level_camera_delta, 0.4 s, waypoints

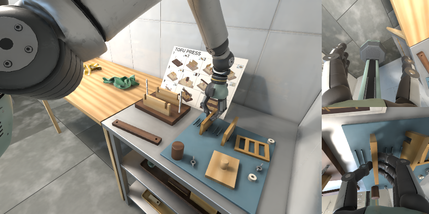R 224 411 559, -5 99 -15, 78 -5 -63, 7, tips 0 -13 144, 23 12 146, 0 12 146, -23 11 146. L -498 295 584, 0 100 0, 97 0 22, 126, tips 0 76 145, 23 -74 147, 0 -74 147, -23 -74 147. Base. Camera 483, 0 55 83, 100 0 0

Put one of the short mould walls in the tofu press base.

R499475499499500500493t500523488i500488495m500487495r500486494 L500500499500500500500 B500500500
